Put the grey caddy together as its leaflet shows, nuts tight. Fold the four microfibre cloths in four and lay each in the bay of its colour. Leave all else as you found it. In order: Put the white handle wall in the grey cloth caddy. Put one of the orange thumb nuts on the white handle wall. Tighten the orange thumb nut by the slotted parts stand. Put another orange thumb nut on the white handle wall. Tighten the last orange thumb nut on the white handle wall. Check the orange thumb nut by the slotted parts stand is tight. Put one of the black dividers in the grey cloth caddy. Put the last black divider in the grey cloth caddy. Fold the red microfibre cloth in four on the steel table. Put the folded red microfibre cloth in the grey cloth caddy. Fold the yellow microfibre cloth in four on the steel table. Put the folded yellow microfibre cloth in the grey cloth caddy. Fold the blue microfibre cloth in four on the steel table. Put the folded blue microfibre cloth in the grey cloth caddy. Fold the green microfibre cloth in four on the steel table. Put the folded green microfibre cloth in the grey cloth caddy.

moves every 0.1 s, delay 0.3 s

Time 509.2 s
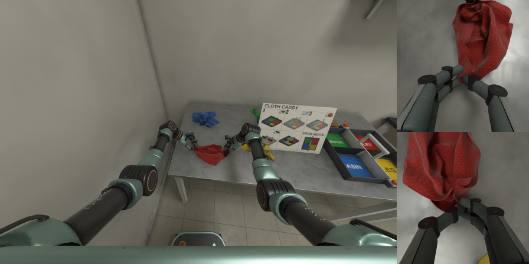C549 R546678367466593513513491599000t500495646i512503647m488502647e563618279 L494675372559580510494516402000t500506646i512493647m488493648e451609289 E500549

R500492498500500501500 L499495498
L499497499500500499500
hold
hold
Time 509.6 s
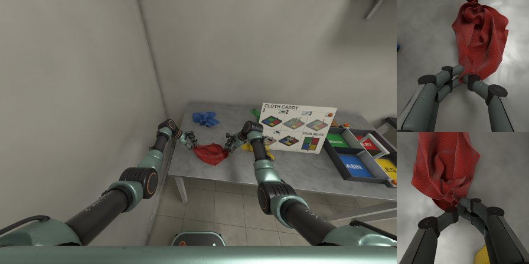C549 R546673366465593514513490599000t500495646i512503647m488502647e564619278 L494672372559580510494516401000t500506646i512493647m488493648e451610288 E500549

hold
hold
R500486495501500502500 L498486495500500499500
R499473490502501503500 L496472491500500498500
R499460486503501504500 L494461487500500497500
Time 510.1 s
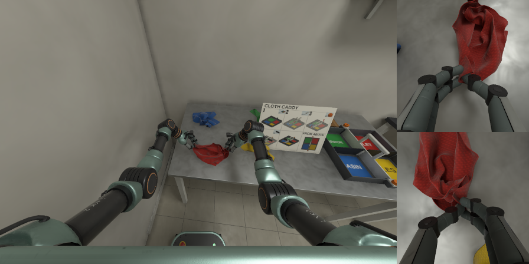C549 R546673366464592514513490599000t500495646i512503647m488502647e564619278 L494672372560579510494516401000t500506646i512493647m488493648e451610288 E500549

R499454483503501505500t500513494i500489495m500491495 L493455485499501496500
R499450483503500505500t500515492i500488494m500489494 L493451484499501496500
R498451483502500505500t500517491i500486493m500488493 L495451484499501496500
R498450484502500505500t500519490i500485492m500486493 L496451483499501496500
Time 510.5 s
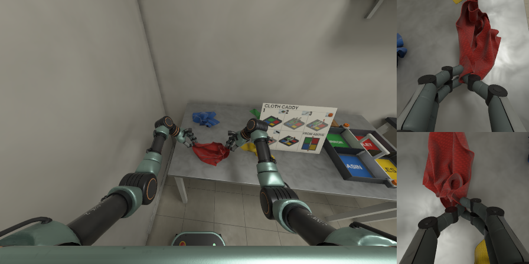C549 R546664363461591517514488598000t500495646i512503647m488502647e566621274 L492662369562578510495516401000t500506646i512493647m488493648e450614283 E500549

R499451482501499506500t500520488i500483491m500485491 L496451484500501496500
R499450482501499506500t500521488m500484491 L495451483500500497500
R499451482501500505500i500483491 L495452483499500497500
R498450483502500505500 L496451483499501496500
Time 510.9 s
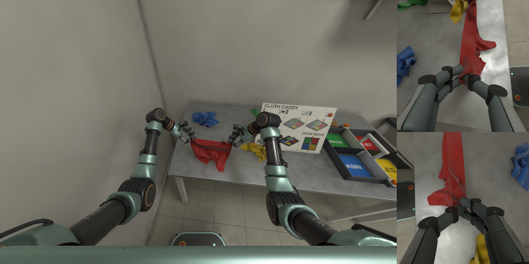C549 R545641356455587521516485598000t500495645i512503647m488502647e573622271 L490640362566574508495516401000t500506646i512493647m488493648e449617279 E500549

R499453484501499505500 L496453485499501496500
R499459486501499504500 L497459487
R499469489501500503500 L497469490500501498500
R499482493 L498482493
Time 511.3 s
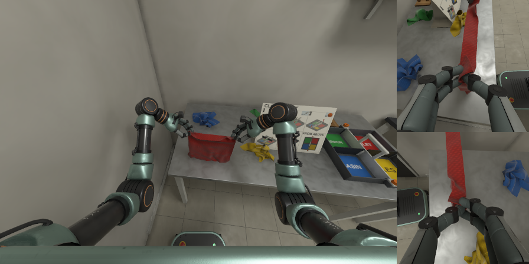C549 R544621349448583523516484597000t500495645i512501646m488501646e580619272 L488621356570571508495516401000t500506646i512493647m488493648e447616281 E500549

R499493497t500515492i500488494m500489495
Rt500510495i500492497m500493497
hold
hold
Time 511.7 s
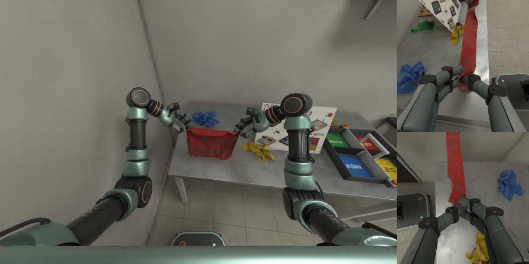C549 R544611346446581524517483597000t500496645i512501646m488501646e583617274 L487610352571570508495516401000t500506646i512493647m488493648e446615283 E500549

hold
hold
hold
hold
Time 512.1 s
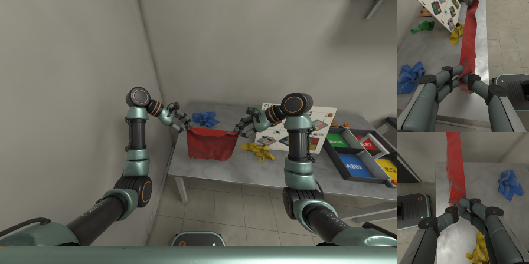C549 R544611346445581523517483597000t500495645i512502647m488502647e583617274 L487610352571570507495516401000t500506646i512493647m488493648e446615283 E500549

hold
hold
hold
hold
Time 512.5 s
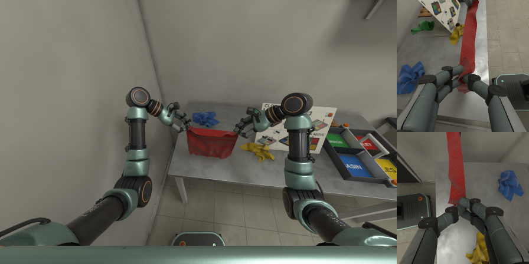C549 R544611346445581523517483597000t500495645i512502647m488502647e583617274 L487610352571570507495516401000t500506646i512493647m488493648e446615283 E500549

hold
hold
hold
hold
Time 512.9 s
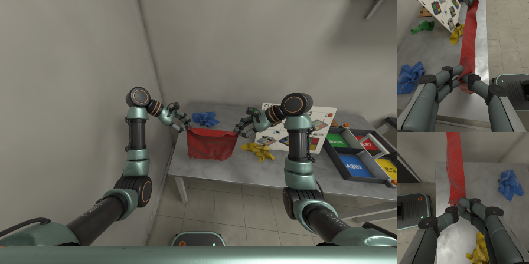C549 R544611346445581523517483597000t500495645i512502647m488502647e583617274 L487610352571570507495516401000t500506646i512493647m488493648e446615283 E500549

hold
hold
hold
Re500497499 L500500499e500497499
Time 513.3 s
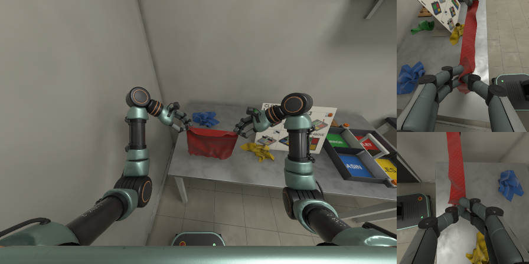C549 R544611346445581523517483597000t500495645i512502647m488502647e583617274 L487610352571570507495516401000t500506646i512493647m488493648e446615283 E500549

Re499494496 Le500494497
R500500499e499491493 Le499491495
Re498490492 Le499489493
Re498488491 Le499487493
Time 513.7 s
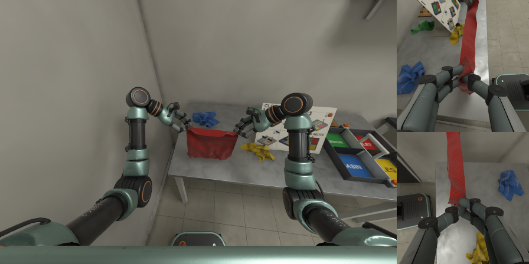C549 R544611346445581523517483597000t500495645i512502647m488502647e583617273 L488611352571570507495516401000t500506646i512493647m488493648e446615282 E500549

Re498487491 Le499486493
Re498487491 L499499499500499500500e499486493
R499499499e498488493 Le499487494
R500498499e498490495 Le499490496
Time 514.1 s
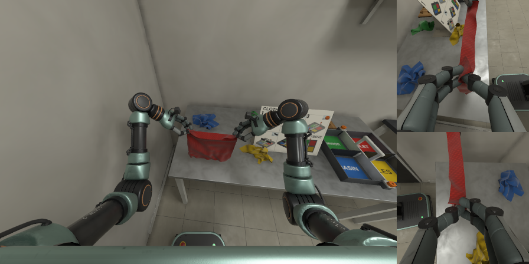C549 R544618346445581523517483597000t500495645i512502647m488502647e582619269 L488618352571570507495516401000t500506646i512493647m488493648e446617279 E500549

R500498498500500500500e499493497
hold
hold
hold
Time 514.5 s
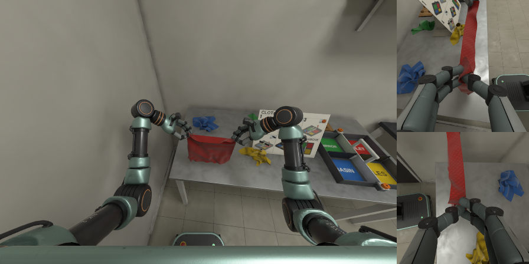C549 R544624346445581523517483597000t500495645i512502647m488502647e582622267 L487624352571570508496515401000t500506646i512493647m488493648e446619277 E500549

R498503489502499500500 L498502489502501500500
R496508478503498500500 L497508478504502500500
R495514466504497499500 L496514466505503500500
R495514461505497499500 L495515461506504501500
